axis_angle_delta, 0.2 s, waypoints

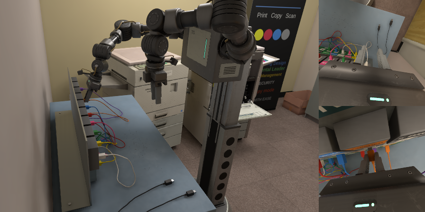R 686 -212 183, 40 0 -92, 0 -100 0, 17. L 481 319 393, -8 0 -100, 0 100 0, 32. Base. Camera 828 1154 789, -36 -83 -43, -93 37 6

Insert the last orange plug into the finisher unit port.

right position: 1.3 0.0 0.0; rotation: -0.08 -1.00 0.00 1.6; gripper: 0.0
left position: 0.0 0.0 -0.1; rotation: 0.08 0.97 0.23 0.1
base: 0.0 0.0 0.0
